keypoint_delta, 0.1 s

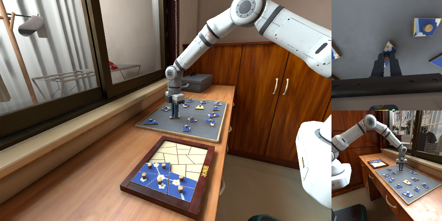R 39 340 784, 0 100 0, 52 0 -86, 11. Camera 369, -1 37 93, 100 3 0

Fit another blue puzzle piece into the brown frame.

R499487498506500490495500510
